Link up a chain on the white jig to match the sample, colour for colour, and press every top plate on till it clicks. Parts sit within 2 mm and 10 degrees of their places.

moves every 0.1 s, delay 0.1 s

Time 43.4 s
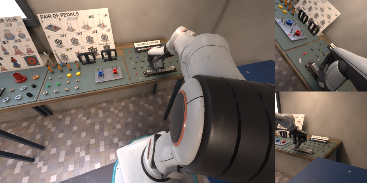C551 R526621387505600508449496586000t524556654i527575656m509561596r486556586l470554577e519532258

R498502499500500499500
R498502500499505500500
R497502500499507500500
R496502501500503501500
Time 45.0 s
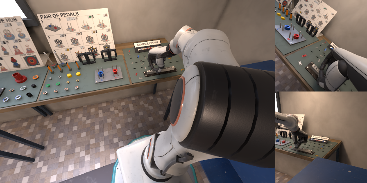C551 R525622387494600501453497588000t524556654i526575656m509561596r486556586l470554577e520531262

hold
R499501500
hold
R499502500
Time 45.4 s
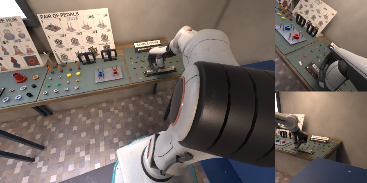C551 R525622387494600501454497588000t524556654i527575656m509561596r486556586l470554577e520531262

hold
hold
Ri500499500
Rt500501500
Rt500499500i500501500
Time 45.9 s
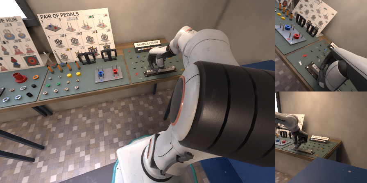C551 R525622387494600501454497588000t524556654i527574656m509561596r486556586l470554577e520531262

Rt500498500i500502500
Rt500497500i500503500
Rt500497500i499503500
Rt500495500i499507500m500500502r500500501l500500501
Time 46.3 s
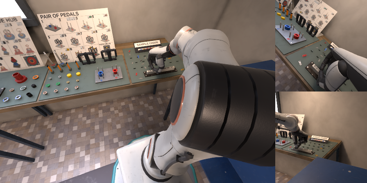C551 R525622387494600501454497588000t524554654i527576656m509561596r486556586l470554577e520531262

Rt500497501i498508501m500500503r500500503l500501504
Ri499505501m500502505
Rm499502505r500500503l501501504
Rm499500503r500500503l501501504
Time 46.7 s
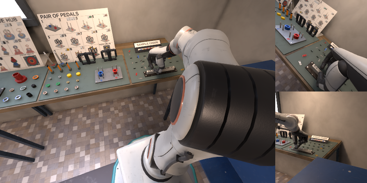C551 R525622387494600501454497588002t524550655i525584657m509562600r486556589l470554581e520531262

Rt501499500m500500503r500500503l501500502
R499500499m500500503r500500503l500501502
R500495500m500500503r500501502
R501489501
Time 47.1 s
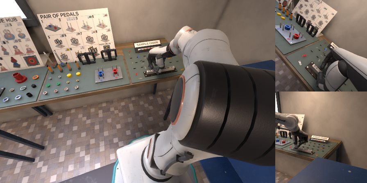C551 R525622387494600501453497588002t525550655i525584657m509562604r486556593l470555584e520531262

R505486503
R507488505
R505494503
hold
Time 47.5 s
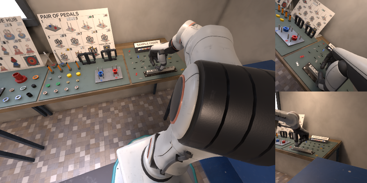C551 R528617389494600501454496588002t525549655i525584657m509562605r486557594l470556585e520531263

hold
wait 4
R498500499
hold
hold
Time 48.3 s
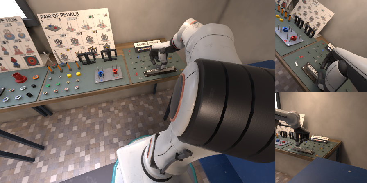C551 R528616389494600501454497588002t525549655i525584657m509562605r486557594l470556585e520531263

hold
R496504498500504500500
R493508497500509500500
R493511497500509500500
R496511498500506500500
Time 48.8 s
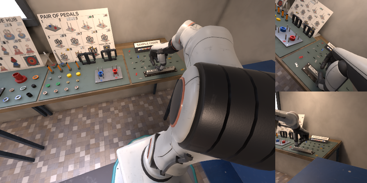C551 R526618388494600501461497592002t525549655i525584657m509562605r486557594l470556585e519531260

R498509499500503500500
R498506499
R498503499
hold
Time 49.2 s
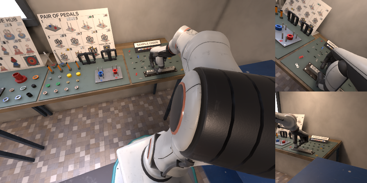C551 R526621388494600501465497594002t525549655i525584657m509562605r486557594l470556585e519531260

R499501500
hold
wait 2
Rt500505500i501495500
hold
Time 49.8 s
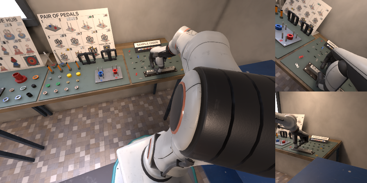C551 R526622388494600501465497593002t525550655i525584657m509562605r486557594l470556585e519531260

Ri501495500
Rt499503500i500495500
Rt499503500i500495500
Rt500503500i500495500
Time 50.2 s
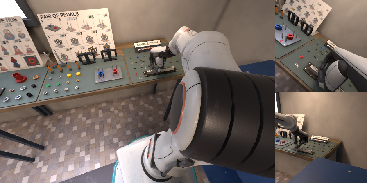C551 R526622388494600501465497593000t524555655i526578657m509562605r486557594l470556585e519531260

Rt500499500i500499500
Rt501501499i501498498m500500499r500500499l500500499
Rt501503498i501496497m500500495r500500496l501500496
hold
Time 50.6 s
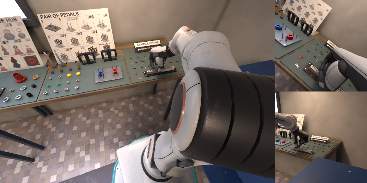C551 R526622388494600501465497593000t524555655i527576657m509562604r486557593l470556584e519531260

Rt500504498m500500495r500500496l501501496
Rm500500496r499500496l501501496
Rm500500496r499500496
Rm500500497l502499499
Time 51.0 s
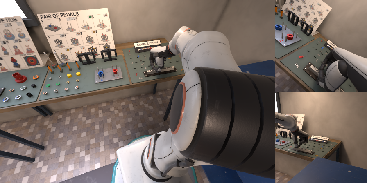C551 R526621388494600501465497593000t524556654i527575656m509562597r486557587l470557579e519531260

Rl502499499
hold
Rl502499499
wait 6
R498500499
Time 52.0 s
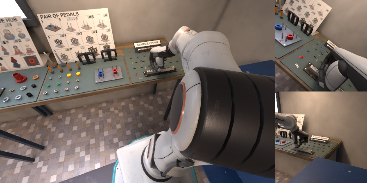C551 R526621388494600501465497593000t524556654i527575656m509562595r486557585l471555577e519531260

R498499499
R499498499
R499497500
hold
